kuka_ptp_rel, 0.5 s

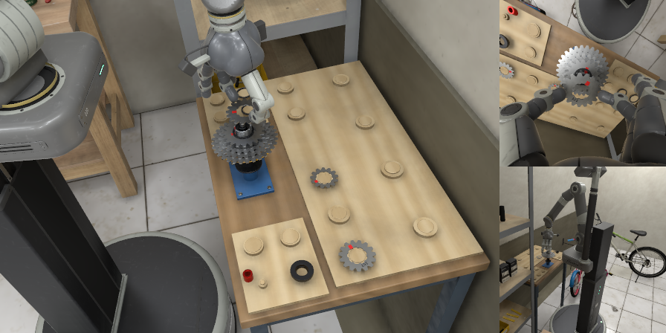R joints 18 13 23 134 -17 39 -123, 436 24 998, 2 2 -100, -55 83 0, 54, tips 0 -41 164, 30 94 177, 0 37 166, -30 95 175. Torso joints 822. Base. Camera 507 -669 1567, -8 68 -73, 99 0 -11

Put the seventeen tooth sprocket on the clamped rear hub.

PTP_REL {A1 0.14, A2 3.32, A3 -0.37, A4 2.17, A5 -1.89, A6 -5.88, A7 -3.25}
GRIP(39.2)
